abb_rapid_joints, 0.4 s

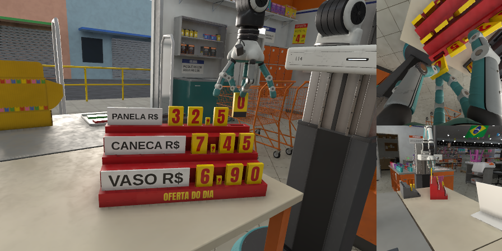R joints 7 16 135 -1 29 102, 423 -48 264, 0 -1 -100, -32 -95 1, 7, tips 0 -12 146, 89 -29 145, 6 10 146, -6 10 146, -91 -29 144. Torso joints 857. Base. Camera 924 474 338, -50 -82 -26, -86 51 6
MoveAbsJ [7.4,16.4,135.0,-1.0,28.6,102.0], vmax, fine, tool0;
g_MoveTo 7.2;
Set_thumb [0.0,-11.9,145.5];
Set_index [89.0,-29.0,145.0];
Set_middle [5.9,9.6,146.3];
Set_ring [-6.4,9.7,145.6];
Set_little [-91.1,-29.5,144.3];
Set_torso [857.3];
Set_base [0.0,0.0,0.0];

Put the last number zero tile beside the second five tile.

MoveAbsJ [7.5,18.7,135.0,-0.3,26.1,101.2], vmax, fine, tool0;
g_MoveTo 11.8;
Set_thumb [0.0,14.2,126.5];
Set_index [89.5,-29.5,144.7];
Set_middle [-7.2,-13.3,127.3];
Set_ring [7.4,-10.3,128.7];
Set_little [-89.4,-29.2,145.5];
Set_base [-0.1,-0.1,0.0];
